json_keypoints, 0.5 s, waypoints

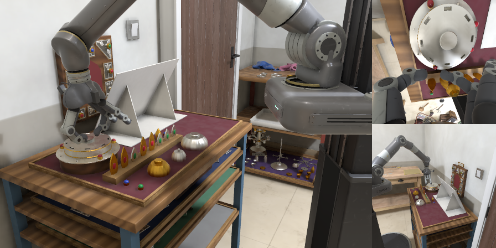R 678 -19 125, -5 -8 -100, -58 -81 10, 26, tips 0 -26 158, 30 118 163, 0 23 160, -30 124 158. Base. Camera 380 871 486, 2 -94 -34, -100 -2 0
{"arm": {"points": [684.5, -9.5, 244.9, 691.6, -0.7, 123.2, 664.9, -38.3, 127.7], "thumb": [0.0, -26.3, 158.4], "index": [30.3, 118.4, 162.6], "middle": [0.0, 23.4, 160.3], "ring": [-30.3, 124.0, 157.5]}, "base": [0.0, 0.0, 0.000]}

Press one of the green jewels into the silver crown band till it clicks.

{"arm": {"points": [554.7, 76.8, 218.8, 559.1, 78.2, 96.6, 516.1, 61.8, 103.7], "thumb": [0.0, -26.8, 158.5], "index": [30.3, 125.0, 156.6], "middle": [0.0, 23.8, 160.4], "ring": [-30.3, 124.7, 157.2]}}
